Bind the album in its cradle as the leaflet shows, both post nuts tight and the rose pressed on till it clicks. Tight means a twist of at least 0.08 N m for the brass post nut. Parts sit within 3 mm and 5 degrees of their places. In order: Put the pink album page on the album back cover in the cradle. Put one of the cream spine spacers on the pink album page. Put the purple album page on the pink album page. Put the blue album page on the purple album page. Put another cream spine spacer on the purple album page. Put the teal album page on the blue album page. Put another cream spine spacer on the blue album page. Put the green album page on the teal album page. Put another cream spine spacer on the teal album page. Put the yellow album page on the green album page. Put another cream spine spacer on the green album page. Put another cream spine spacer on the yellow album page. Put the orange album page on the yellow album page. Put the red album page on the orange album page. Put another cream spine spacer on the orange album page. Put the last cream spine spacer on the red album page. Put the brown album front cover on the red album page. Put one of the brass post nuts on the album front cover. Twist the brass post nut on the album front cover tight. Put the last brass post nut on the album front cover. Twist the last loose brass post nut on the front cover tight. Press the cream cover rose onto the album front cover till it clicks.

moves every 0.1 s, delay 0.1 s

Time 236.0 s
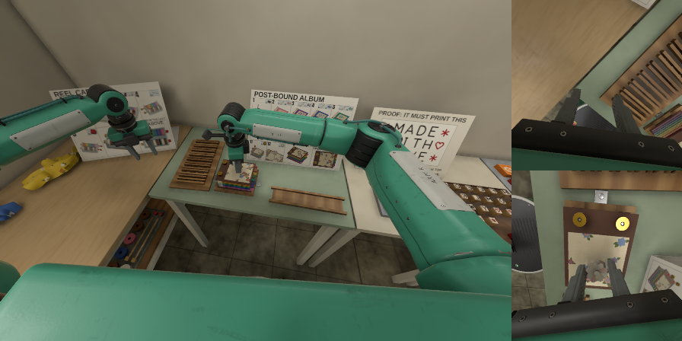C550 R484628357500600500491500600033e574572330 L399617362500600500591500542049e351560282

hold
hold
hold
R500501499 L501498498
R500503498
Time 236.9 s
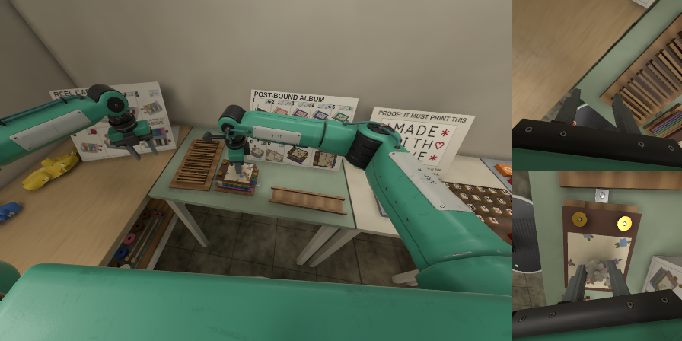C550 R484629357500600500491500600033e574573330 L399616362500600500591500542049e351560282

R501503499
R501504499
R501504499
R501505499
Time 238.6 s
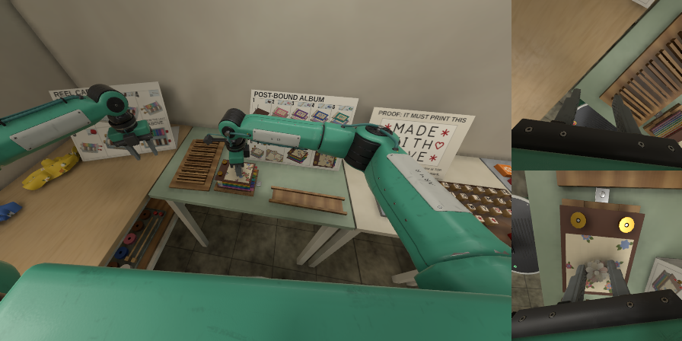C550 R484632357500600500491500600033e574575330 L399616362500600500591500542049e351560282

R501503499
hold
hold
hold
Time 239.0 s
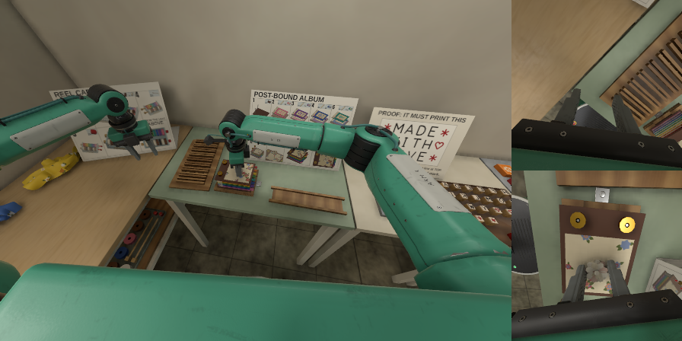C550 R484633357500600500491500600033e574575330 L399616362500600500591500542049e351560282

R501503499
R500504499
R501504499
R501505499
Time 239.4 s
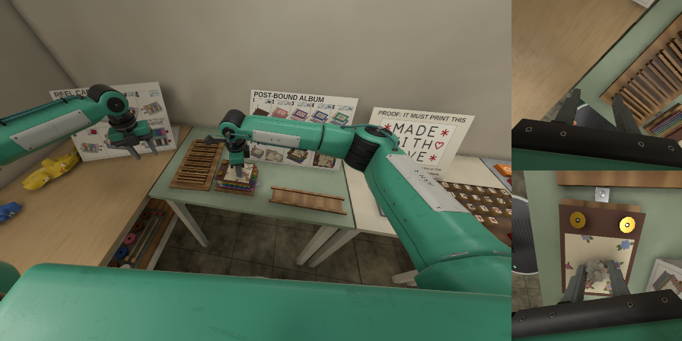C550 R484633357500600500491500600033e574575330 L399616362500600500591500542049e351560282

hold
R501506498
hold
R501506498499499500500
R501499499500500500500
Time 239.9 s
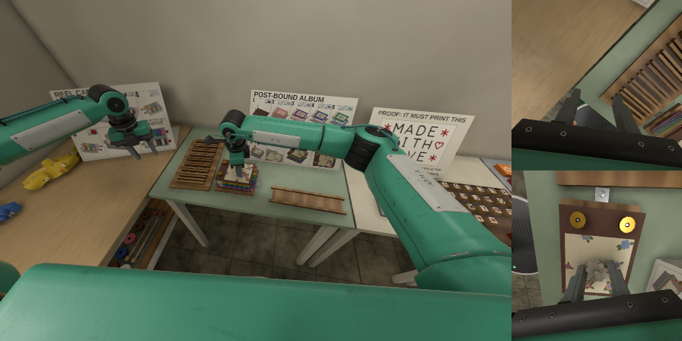C550 R484633357500600500491500600033e574575330 L399616362500600500591500542049e351561282

hold
hold
hold
hold
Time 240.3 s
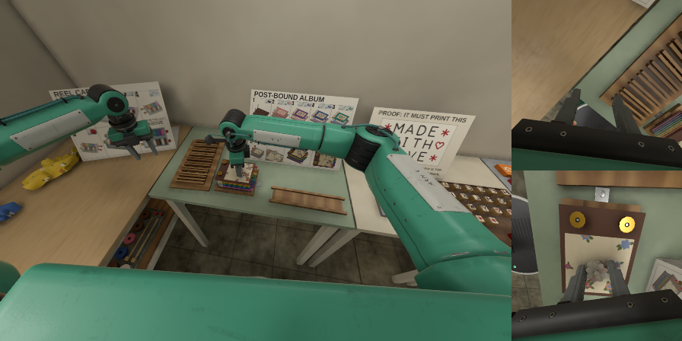C550 R484633357500600500490500600033e574575329 L399617362500600500591500542049e351560282

R500498499
R500496499
hold
hold
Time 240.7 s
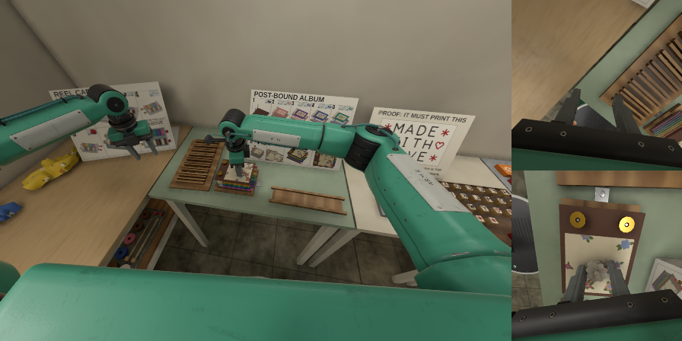C550 R484632357500600500490500600033e574575329 L399616362500600500591500542049e351560282

R501498499
hold
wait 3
R501499499
R501500499500500500527
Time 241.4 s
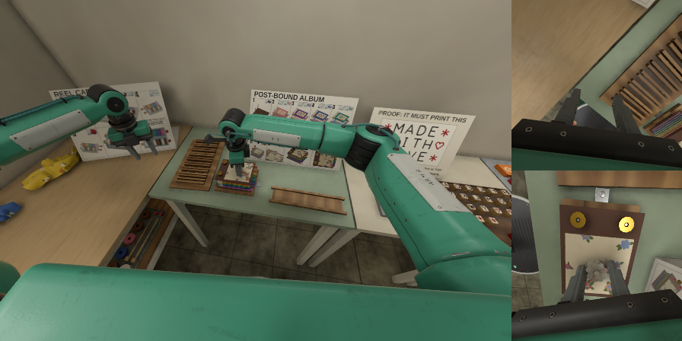C550 R484632357500600500490500600033e574575330 L399616362500600500591500542049e351560282

hold
hold
hold
R501497499
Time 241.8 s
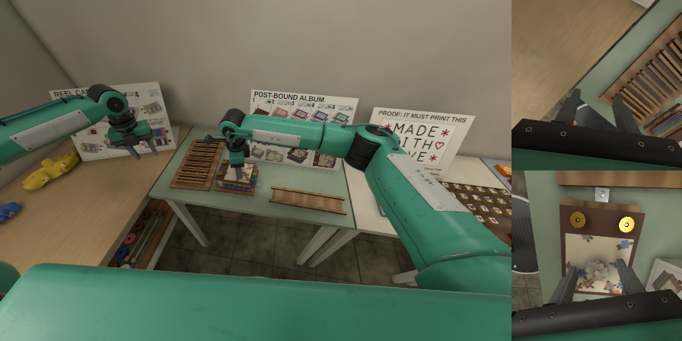C550 R484632357500600500490500600060e574575330 L399616362500600500591500542049e351560282

R502486498
R505473497
R518469490
R532472482
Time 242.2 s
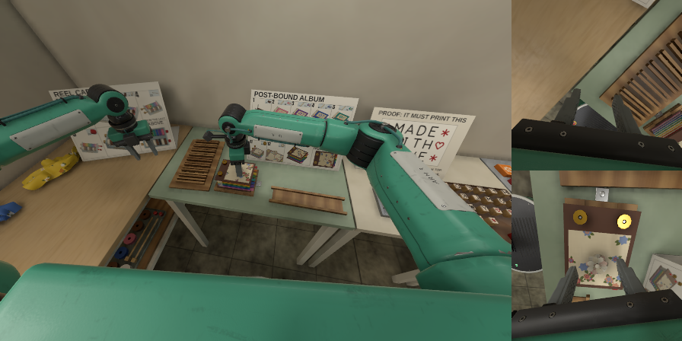C550 R485627356500600500490500600060e575572330 L399617361500600500591500542049e351560282

R543479478
R547486476
R548489475500500500500
R548490474
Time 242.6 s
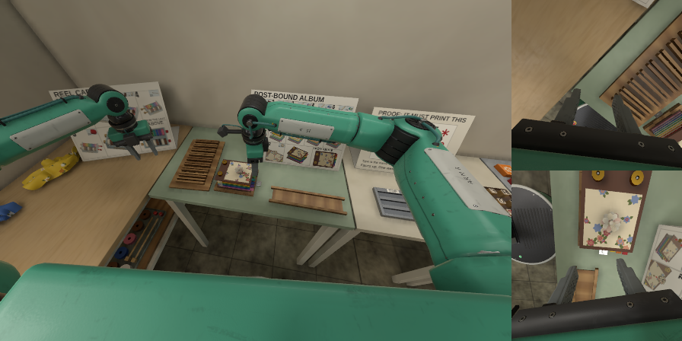C550 R502617348500600500490500600060e593568327 L399616362500600500591500542049e351560282

R547490474
R545490476
R537492480
R527494485
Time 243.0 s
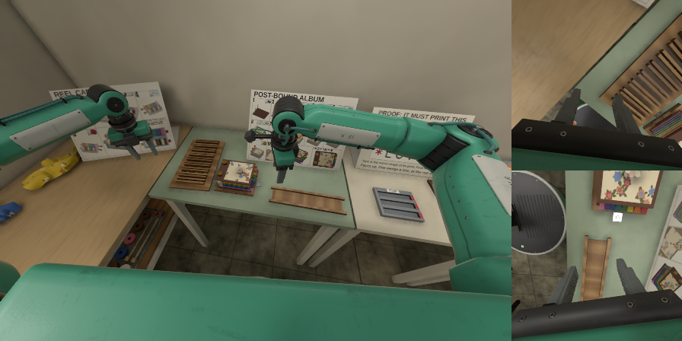C550 R522613338500600501490499600060e613566319 L399616362500600500591500542049e351560282

R514497492
R505499497
hold
hold
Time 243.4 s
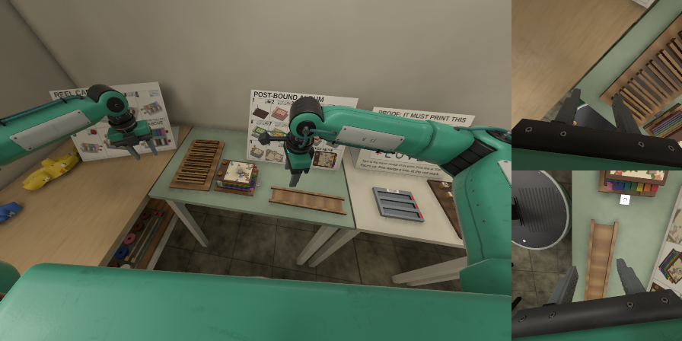C550 R529612334500600500490500600060e620565315 L399616362500600500591500542049e351560282

R501499499
hold
hold
hold
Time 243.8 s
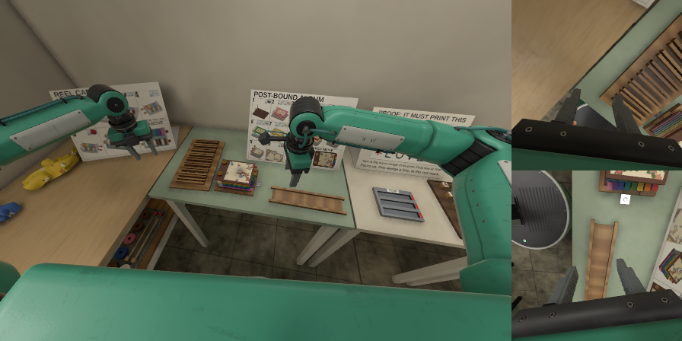C550 R529612334500600500490500600060e620565315 L399616362500600500591500542049e351560282

hold
hold
hold
hold
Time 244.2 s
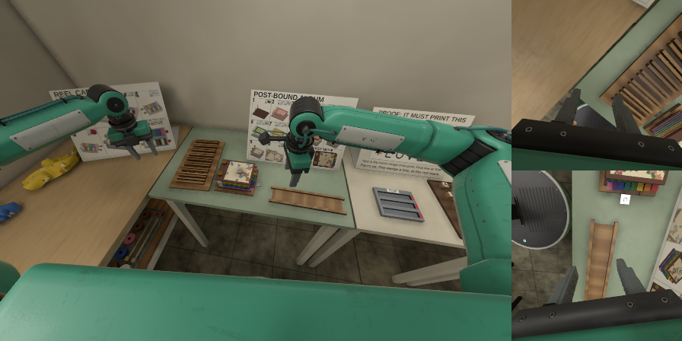C550 R529612334500600500490500600060e620565315 L399616362500600500591500542049e351560282

done
